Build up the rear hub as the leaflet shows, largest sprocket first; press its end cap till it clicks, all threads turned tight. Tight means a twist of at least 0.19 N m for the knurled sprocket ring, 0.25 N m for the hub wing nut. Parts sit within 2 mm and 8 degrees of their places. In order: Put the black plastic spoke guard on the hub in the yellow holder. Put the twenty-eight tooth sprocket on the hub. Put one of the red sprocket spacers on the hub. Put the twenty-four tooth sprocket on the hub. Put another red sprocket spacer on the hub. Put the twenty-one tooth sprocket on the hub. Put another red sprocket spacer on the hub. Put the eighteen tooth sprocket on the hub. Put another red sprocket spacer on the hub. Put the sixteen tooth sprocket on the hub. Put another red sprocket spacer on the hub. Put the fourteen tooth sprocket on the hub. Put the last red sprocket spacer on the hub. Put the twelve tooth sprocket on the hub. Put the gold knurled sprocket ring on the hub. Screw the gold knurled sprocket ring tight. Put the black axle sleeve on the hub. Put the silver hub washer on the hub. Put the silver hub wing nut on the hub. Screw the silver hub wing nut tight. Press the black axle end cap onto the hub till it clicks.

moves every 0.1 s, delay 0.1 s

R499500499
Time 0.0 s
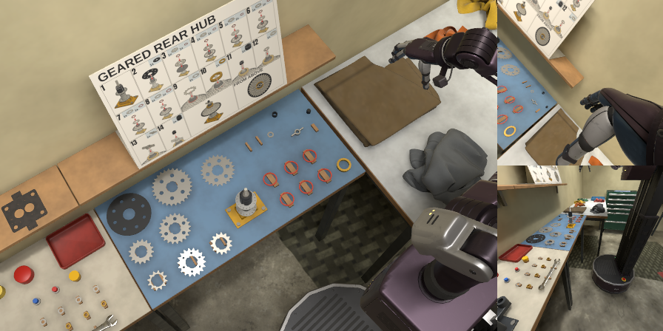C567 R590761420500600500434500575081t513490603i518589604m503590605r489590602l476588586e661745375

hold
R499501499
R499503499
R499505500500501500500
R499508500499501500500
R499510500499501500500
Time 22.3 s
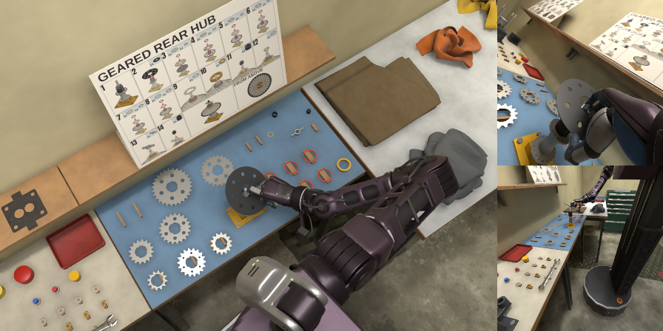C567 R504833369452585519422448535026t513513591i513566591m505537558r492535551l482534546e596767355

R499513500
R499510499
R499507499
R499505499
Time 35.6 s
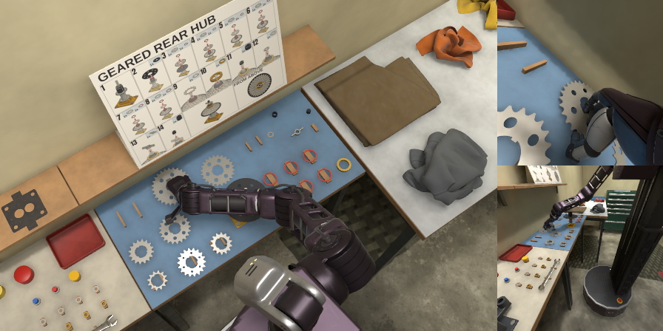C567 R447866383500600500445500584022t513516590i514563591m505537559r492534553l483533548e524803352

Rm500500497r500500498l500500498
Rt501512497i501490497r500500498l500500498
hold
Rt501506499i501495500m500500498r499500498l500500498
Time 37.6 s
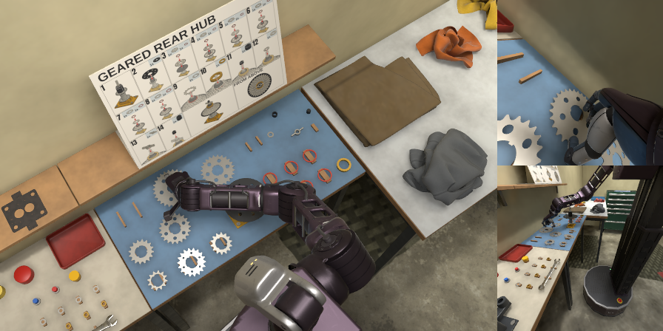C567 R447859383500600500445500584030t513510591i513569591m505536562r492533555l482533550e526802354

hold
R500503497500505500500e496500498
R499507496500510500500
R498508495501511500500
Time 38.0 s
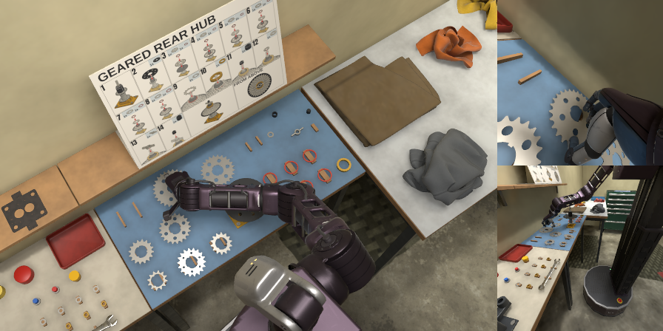C567 R447859382500600500447500585030t512510591i513569591m505536562r492533555l482533550e526802354

R498508495501511500500
R499511497
R500513498
R500510499
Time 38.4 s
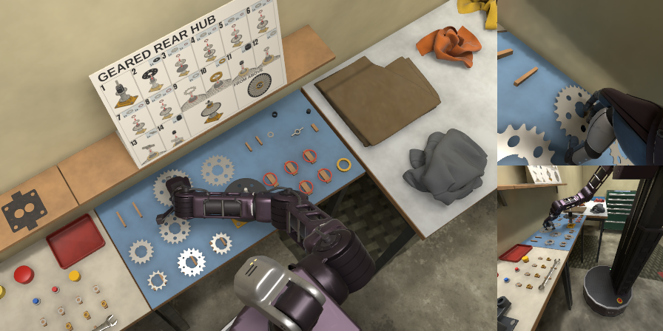C567 R446863381500600500460500591030t512510591i513569591m505536562r492533555l482533550e522804350

R500506499500500500500
hold
hold
Rt501502500i501494500
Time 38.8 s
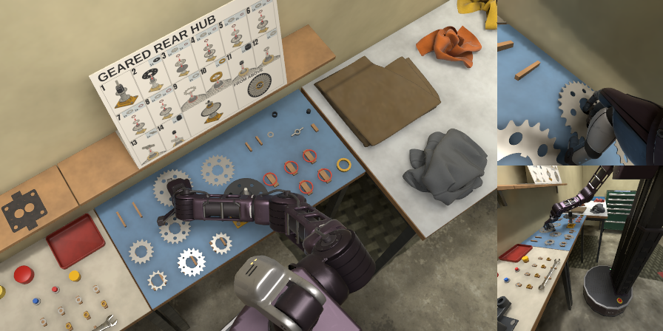C567 R446866381500600500460500592030t512510591i513569591m505536562r492533555l482533550e521804349

Rt501508500i501493500
Rt500503499i500497499r500500499
Rt500506499i500496498m500500498r500500498l501500498
Rt500508498i501491497m500500497r500500497
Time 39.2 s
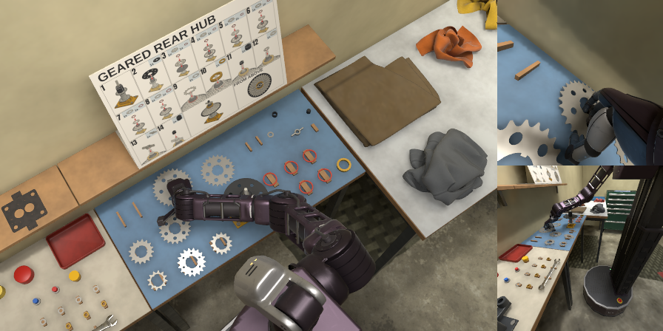C567 R446866381500600500460500592024t513514591i513564591m505536562r492533555l482533550e521804349

Rt501509499
Rt502511497i502488497m500500497r500500498l500500498
Rt502512497r500500498
Rt501512497m500500497r500500498l500500498
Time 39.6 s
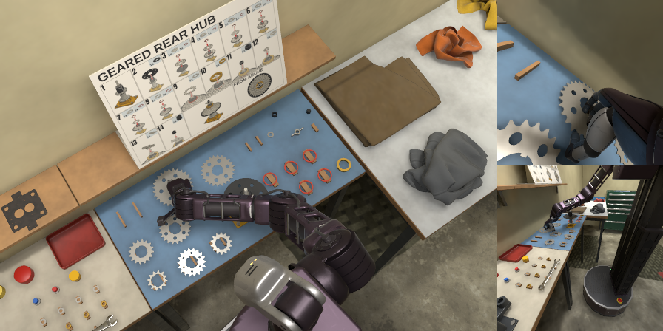C567 R446866381500600500460500592022t513515591i514563591m505536559r492533552l482533547e521804349

Rr500500498l501501498
Rm500500497r500500498
R500499499r500500498l500500498
R500496499
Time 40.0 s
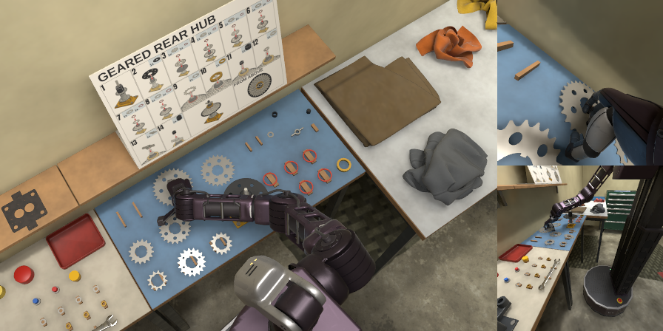C567 R446866381500600500460500592021t513516591i514563591m505536555r492533550l483534545e521804349

R500491498501499501500m500501498r500501499l500500499
R501485498503495503500
R502479498505491505500
R505471496506488506500t501506499i501494499m500500501r499501500l500501500
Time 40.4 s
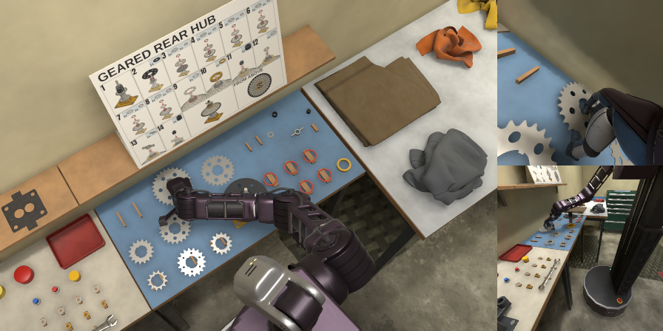C567 R446862381497600503456496590019t513517590i514561591m505537553r492534548l482534544e524804350

R509464494507487507500t501503499i500496499m500500502l500501501e532493516
R516458491507486507500m500500503r500501502l500500502e540490518
R522455488508486508500e545487517
R529454486508485508500m500499503r500500502l500499502
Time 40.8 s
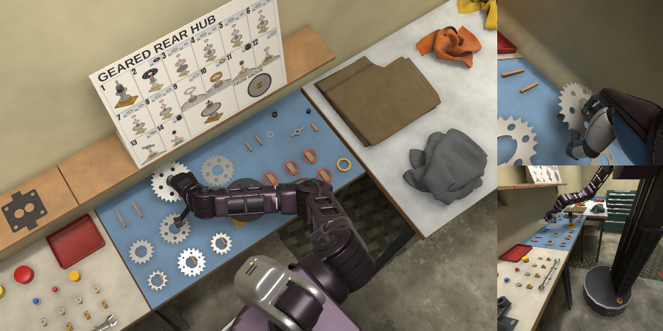C567 R451846379486598511440482578019t514518590i514561591m505537555r492535550l482534545e537802356

R534456484508485508500
R538460484508484509500
R541464483508484509500
R544469483508485508500
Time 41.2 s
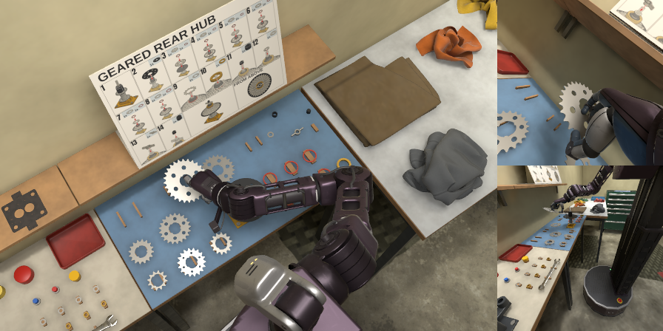C567 R465829373471594519428466560018t514518590i514561591m505536558r492535551l482534546e559794361

R547472482508485508500
R550479483507486508500
R552486485506488507500e552444493
R551495488504492504500e538443495
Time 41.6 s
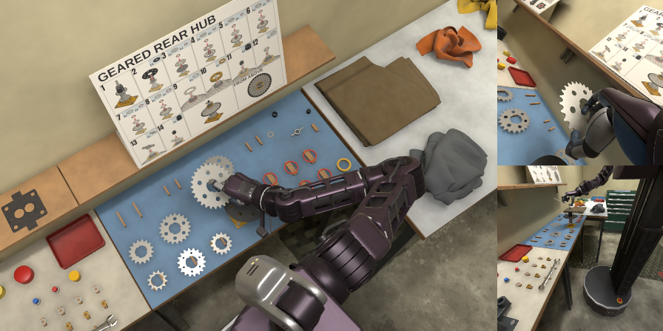C567 R485818366456587521423451541018t514518590i514561591m505536558r492535551l482534546e584778360

R546504492
R535513499
R523519506
R511522512
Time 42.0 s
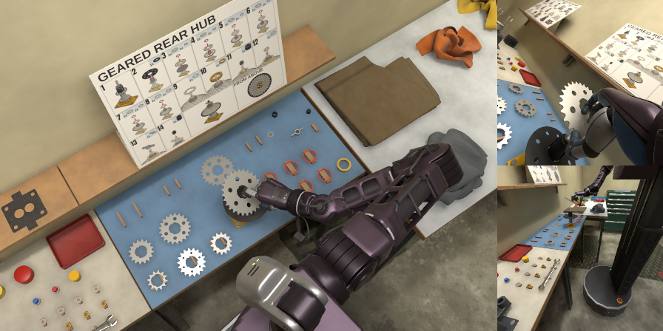C567 R502820363453586521422448535018t514518590i514561591m505536558r492535551l482534546e596758358

R503521514500500499500
R498517511
R497513507
R498507503
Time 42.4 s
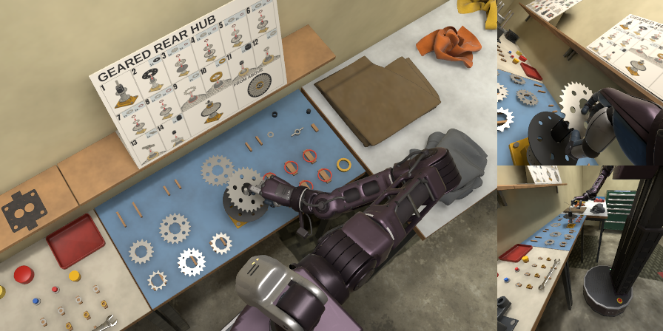C567 R504828368454586521422449535018t514518590i514561591m505536558r492535551l482534546e596762357

hold
R499500499
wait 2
R499502499503501500500
R499506498505503500500
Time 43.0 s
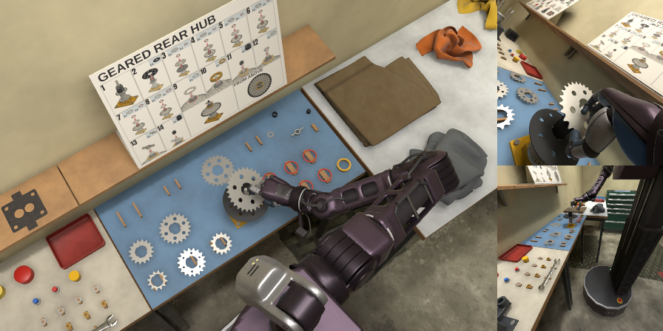C567 R504830369454586521422449536018t514518591i514561591m505536558r492535551l482534546e595764357

R499509498
R500511498
R500513499
R500513499501500500500
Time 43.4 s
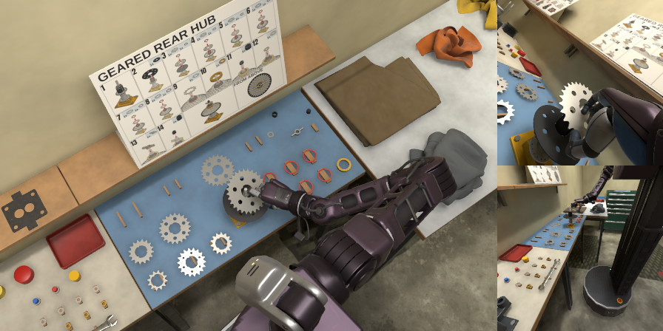C567 R504833369454585526423448535018t514517591i514561591m505536558r492535551l482534546e595768355

R499510500
R499506499t500504499i501496499r500500501
R499505500t500504500i500497500
R499505499
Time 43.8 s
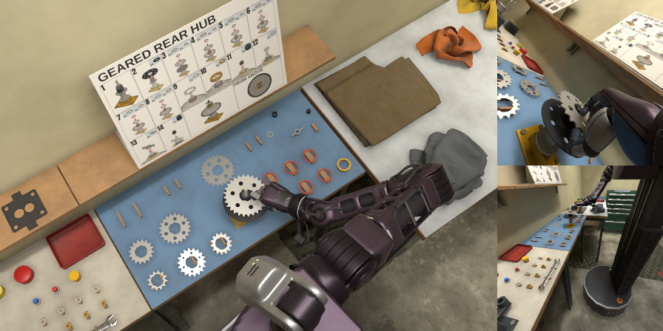C567 R504838369454585527423447535014t514520590i514557590m505536558r492535551l482534546e595772353

R499503499t499500500i500501500m500500501l501500501
Rt499494501i499506501m500500503r500500502l500500501
R499501500t499491500i499509501m500500504r500499503l500500501
Ri499509501m500500504l500500501
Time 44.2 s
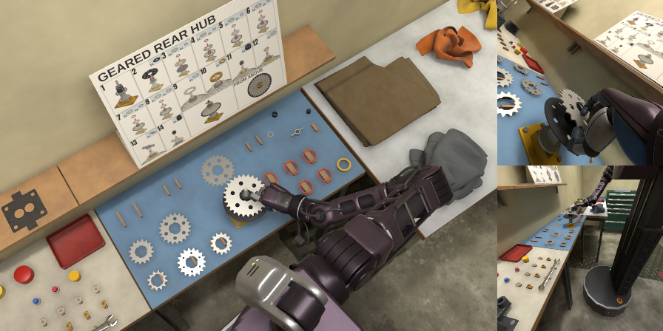C567 R504839369454585527423447535013t514521590i514558590m505536559r492535552l482533547e595773353

R499500500t500496500i499507501r500500502l500500501
Rr500500501l500500501
R500500499l500500501
R500501499
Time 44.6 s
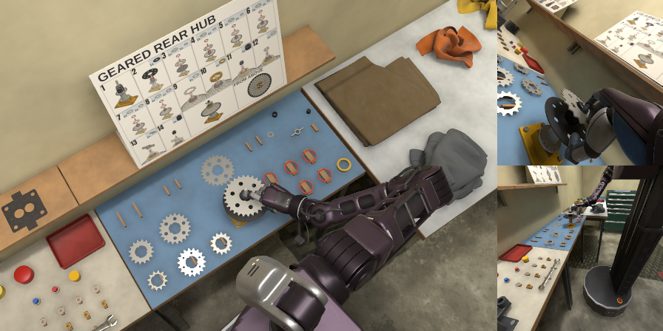C567 R504839369454585527423447535025t513514590i513566591m505536563r492534555l482533548e595773353

R500501499
R500500500499500499500l501500501
R500495500498500497500i500499500
R499489500497500495500
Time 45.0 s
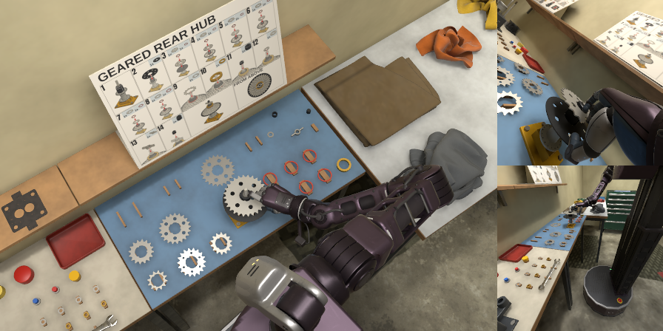C567 R505839368455585526422448535026t513514590i513568592m505536563r492534555l482533549e595773353

R499485500496499494500i500498500l500499500
R500485499495499493500
R501483499495499493500
R502482498495499492500
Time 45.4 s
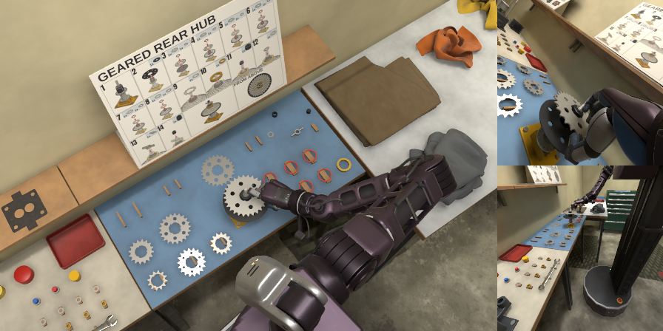C567 R505834368461590521418456537025t513513590i513566592m505536563r492534555l482533550e595765356

R503480498494499491500
R503479499494499490500
R502486499496499493500
R500494499498500498500
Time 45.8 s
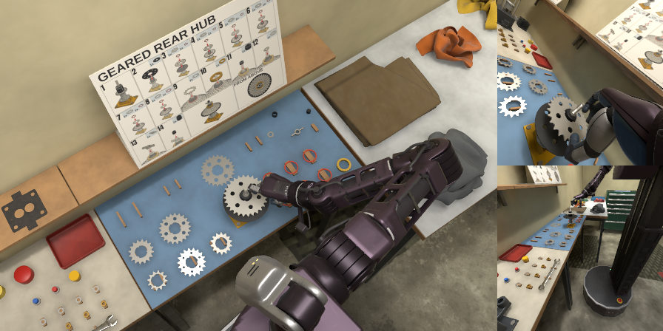C567 R507826368473595513413470539025t513513590i513566592m505536563r492534555l482532550e595754360

hold
hold
hold
hold
Rt500499501i500501501
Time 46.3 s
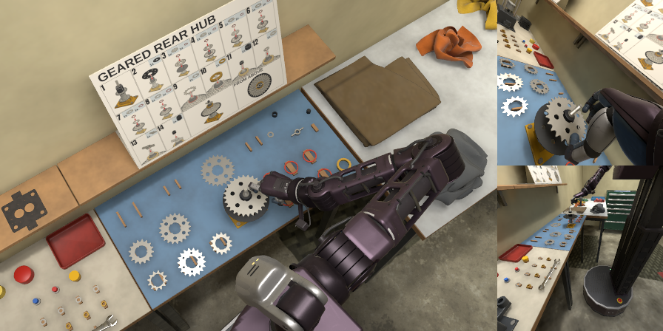C567 R508825368474596511413472540025t513513590i513566592m505536563r492534555l482532550e595753360

Rt501496507i501506508m500501510
Rt501489512i502514512m499513529
Rt500481511i505519510m499532539
Rt501481506m500548530
Rt500487501i505506501m501536514
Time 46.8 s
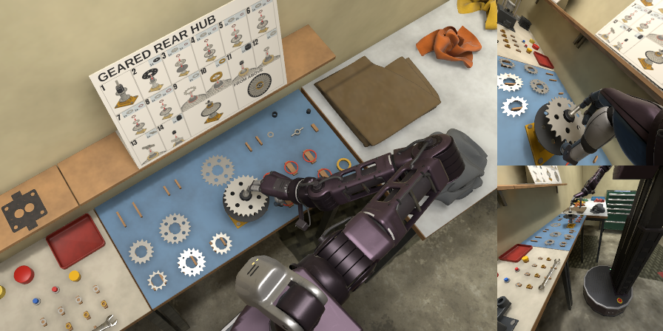C567 R508825368474596511413472540059t514498603i516584604m504556599r492534555l482532550e595753360

R499500499t499495500i503503500m501523502
Rm501510500
Rt499500500m501506499
R497502501500499498500
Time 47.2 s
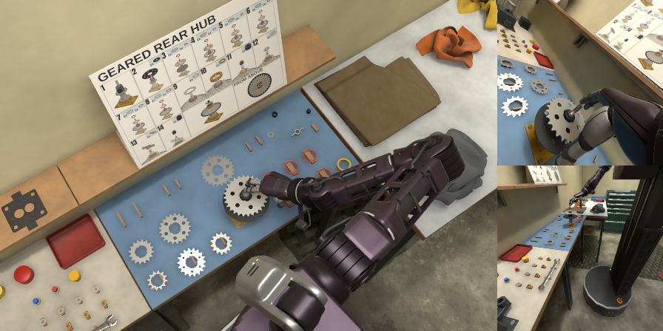C567 R508825368474596511413472540081t513490603i520589604m505588606r492534555l482532550e595753360

R492503503499497495500
R488504505498495494500
R487504505498494494500
R487505505498494494500
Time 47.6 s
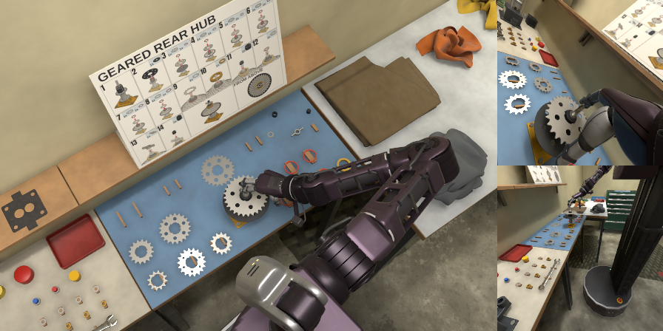C567 R505827369480598508409479536081t513490603i520589604m506590605r492534555l482532550e594756361

R488504505498495493500
R488504504498495493500
R487505504498494493500
R487505504498494494500
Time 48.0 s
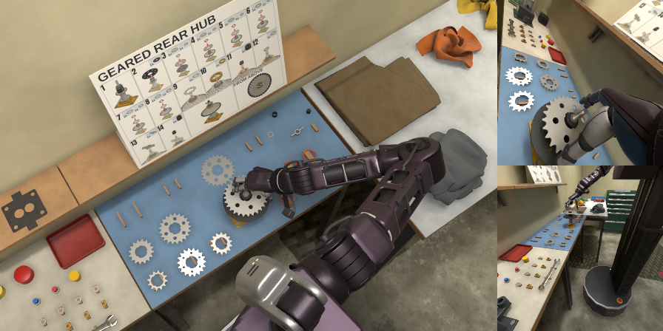C567 R500829371489599504405488529081t513490603i520589604m506590605r492534555l482532550e590761363

R488504504498495494500
R490505503498496495500t500505501i500495501m500494500
R493506501499497496500
R497505500t500505501i500494501m500494501
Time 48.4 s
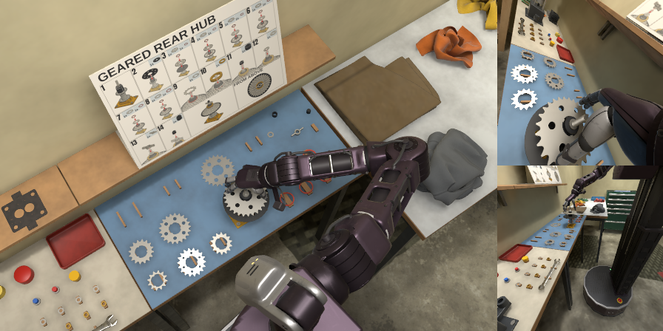C567 R496831373497600500403497522081t513492604i520586605m506587605r492534555l482532550e584766366

Rt499505500i500495500m500495500
R500501499t500510501i500496501m500495500r500500499
R499502499t500503500i500498500m500497500r499500500
R499504499t500511501i500495500m500494500r500500499
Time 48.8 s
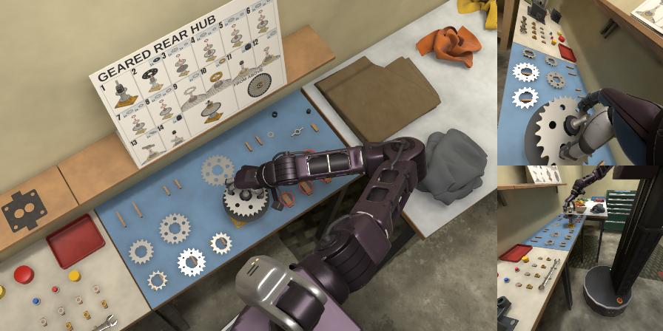C567 R496832373498600501402498522067t513501605i520580606m506580605r492534555l482532550e583767366

R499504499t500497499i500500499m499500500r500500501
R500503499500503500500m500501500
R500503499500509500500t500495499m500502500
R500503499500513500500m500502500
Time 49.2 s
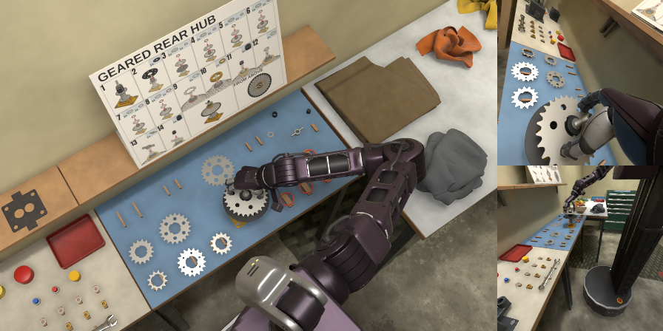C567 R496833373498600501403498525066t512501604i520579605m505578605r492534556l482532550e583768366

R500503500500515500500t500497500m500502500
R500503500500516500500t501498500
R500503499500518500500
R500502499500519500500
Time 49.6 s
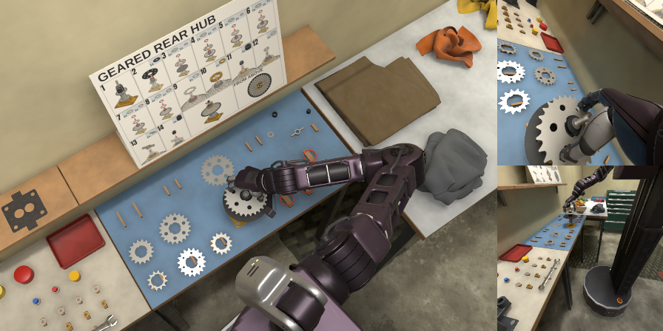C567 R496833373498600501411497545070t512497604i520580605m506580605r492534556l482532550e583771365

R499502499500520500500t502501500
R499502499500520500500m499501501
R499501499500519500500t502502501m499500501
R499498499500515500500t500501500m500499500
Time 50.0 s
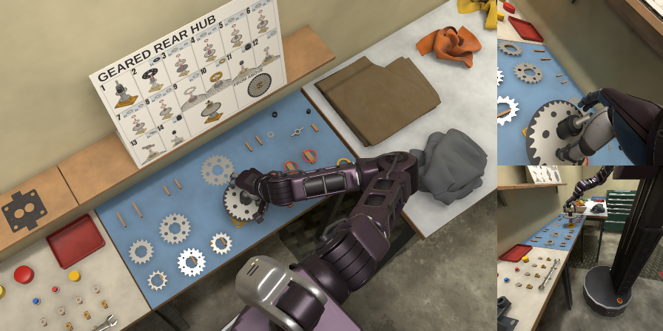C567 R496834373498600501426497568070t513498604i520580605m505581605r492534556l482532550e581777362

R499496499
R500497499500502499500
hold
hold
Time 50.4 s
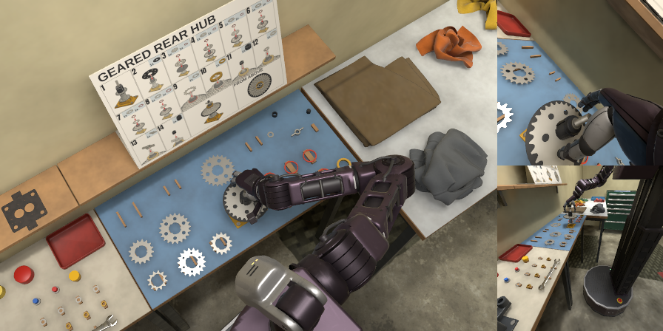C567 R496833373498600501434498575069t513498604i520580605m505580605r492534556l482532550e580780362

R500494501501496500500
R502490504501492500500t500507500i500494500m500495500
R508494511500488500500
R514502518499487500500t500507500i500494500m500495500
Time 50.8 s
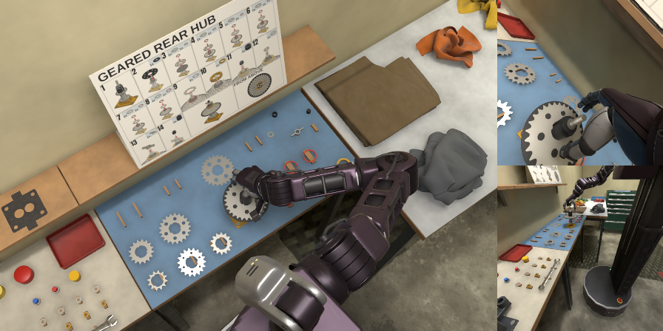C567 R497830374498600502428497569063t513502604i520577605m505577605r492534556l482532550e581777363

R520511526499485500500t500504500i500496500m500495500
R523519530500483500500t500508500i500495500r500500499
R523524530500483500500t500501500i500498500
R521526528500484500500
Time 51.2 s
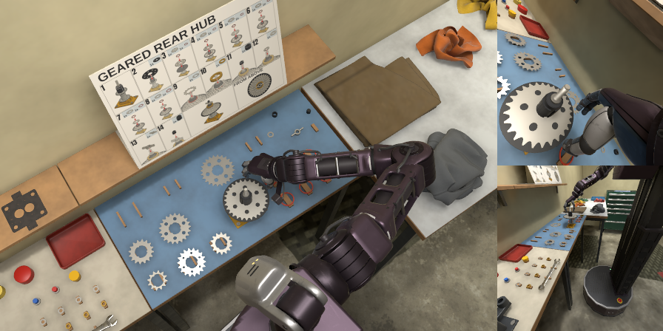C567 R506836385499600501414498551049t513509604i520571605m505572605r492534555l482532550e587767363

R517527523500485500500
R514529518500485500500
R510527512501484500500
R505523508501483500500
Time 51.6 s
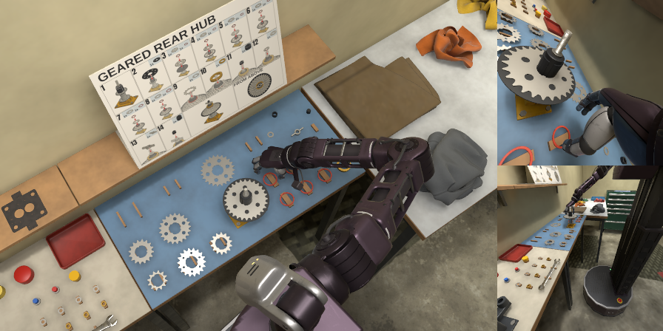C567 R513848394498600500405499531051t513507604i520571605m505572605r492534555l482532550e585766365

R501517503501487500500e490509503
R499513499500492501500e493509501
R499507499500496501500
R500503498500498500500
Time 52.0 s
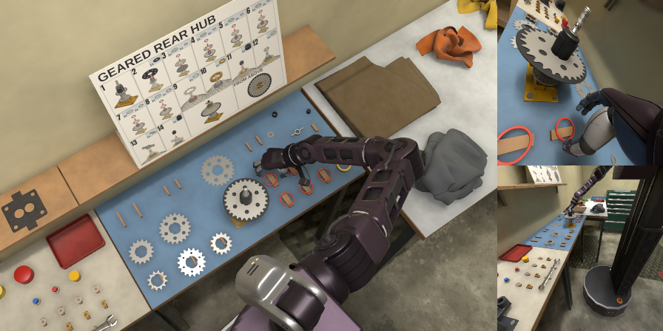C567 R514855396498600500401498516051t513507604i520571605m505572605r492534555l482532550e581769367

hold
hold
R499506499
R498513499
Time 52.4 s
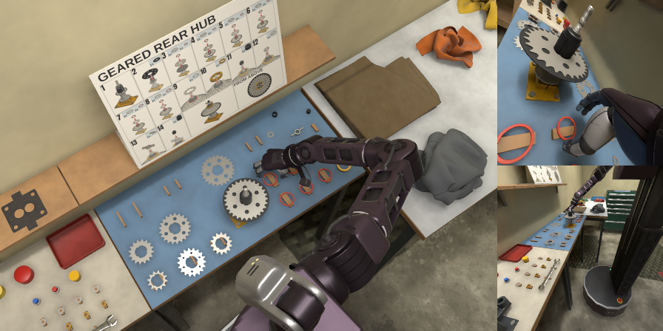C567 R514856396498600500401498515051t513507604i520571605m505572605r492534555l482532550e581770366

R498516499
R499514500
R500510499
R499505499
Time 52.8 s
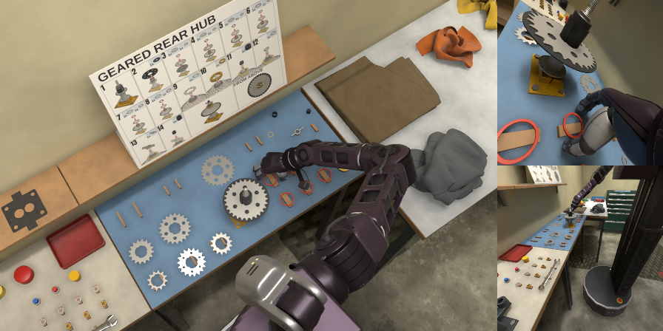C567 R514862396498600500401498515051t513507604i520571605m505572605r492534555l482532550e578775366

R499502499
hold
hold
Rt500507500i500494500m500494500
Rt500511500m500489500
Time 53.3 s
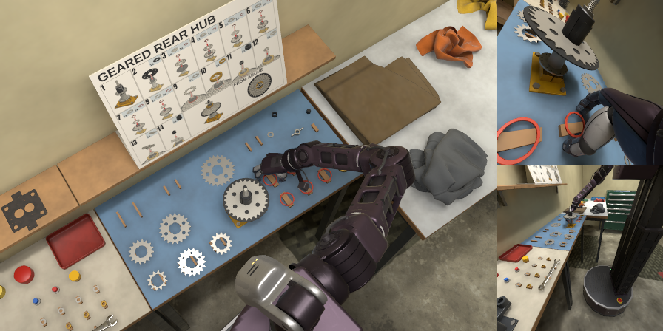C567 R513863396498600500401498515051t513507604i520571605m505571605r492534555l482532550e578776365

Rt500506500m500493500
Rt500504500i500495500m500495500
Rt500498500i500495500m500500499
Rt500501500i499500500m500499499
Rt500505500m500498500r500500499l500501499
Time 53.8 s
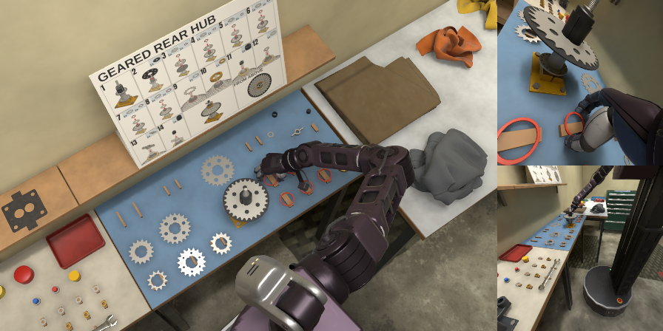C567 R513863396498600500401498515038t513513604i520564605m505563605r492534555l482532550e578776365

Ri500501500m500498500r500500498l500501498
Ri500499500m500497500
Ri500497500m500496499r500500498l500500498
Rt500504499
R500499499r500501498
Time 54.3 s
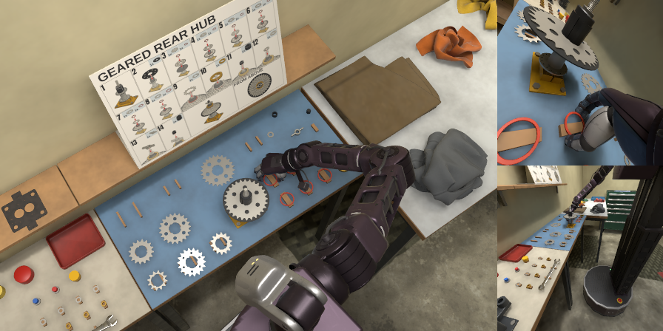C567 R514863396498600500401498515037t513514605i520565605m505563605r492534553l482533547e578776365

R500493499t500505499
R499484499500499500500
R499471498500498501500
R499460498500498502500
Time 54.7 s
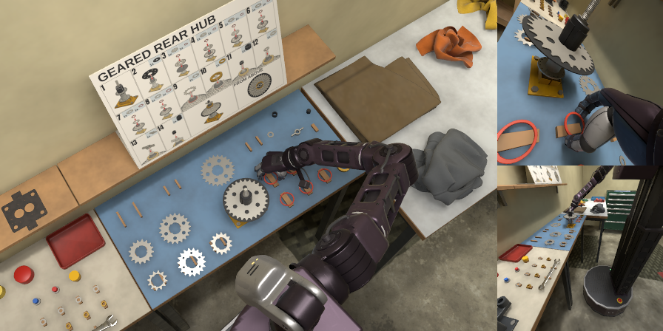C567 R514859396498600500401498514037t513514604i520564605m505563605r492534551l482533547e579774366

R497452496501497503500
R495447494500497503500
R491447488500497503500
R486450482500497503500
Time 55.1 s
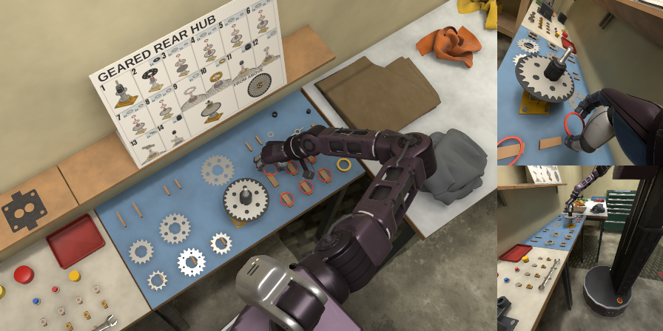C567 R513838394494600501401494510037t513514604i520564605m505563605r492534551l482533547e586762366

R480457473500497503500
R475466466499497502500
R472477463499497502500
R473486465499498503500
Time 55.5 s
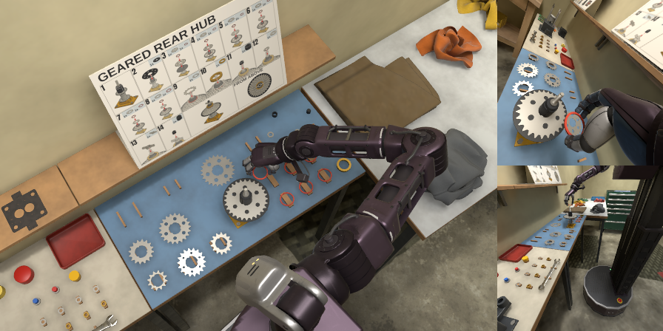C567 R504822383490600501401490506037t513514604i520564605m505563605r492534551l482533547e589754365

R479496473500498503500
R487505482500497502500
R494516491499497502500
R498523496499498502500
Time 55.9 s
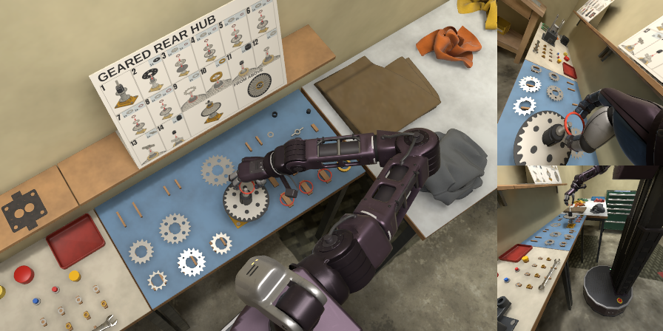C567 R496821373487599500401487502037t513514604i520564605m505563605r492534551l482533547e587757366

R499523499e495507502
R500518499
R499509499
hold
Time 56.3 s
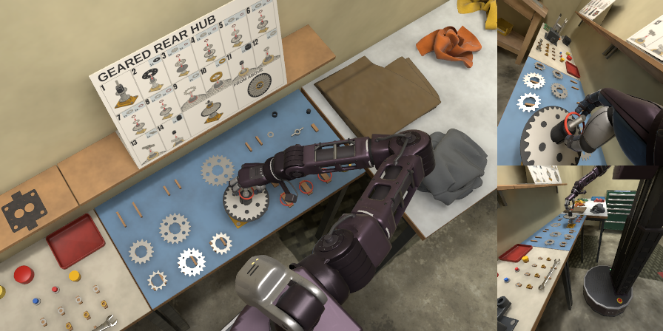C567 R496830373485599499401485501037t513514604i520564605m505563605r492534551l482533547e585761367

hold
hold
R499503499
R499506499
R500508499500500499500
